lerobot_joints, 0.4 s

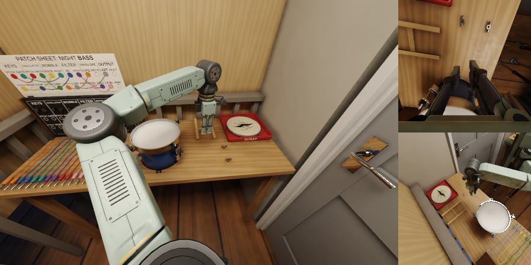R joints -29 111 80 93 68 98 24, 697 -186 163, 0 1 -100, -100 3 0, 20. Torso joints 612. Head -16 39. Camera 238 -24 533, 75 -21 -63, -28 -96 0
{"j1.pos": -28.7, "j2.pos": 111.3, "j3.pos": 80.2, "j4.pos": 93.4, "j5.pos": 68.1, "j6.pos": 98.4, "j7.pos": 23.5, "grip.pos": 17, "t1.pos": 611.9, "pan.pos": -16.0, "tilt.pos": 39.0}

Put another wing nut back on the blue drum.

{"j1.pos": -16.7, "j2.pos": 105.6, "j3.pos": 87.9, "j4.pos": 90.0, "j5.pos": 74.5, "j6.pos": 92.3, "j7.pos": 24.5, "grip.pos": 17, "t1.pos": 611.9, "pan.pos": -16.0, "tilt.pos": 39.0}
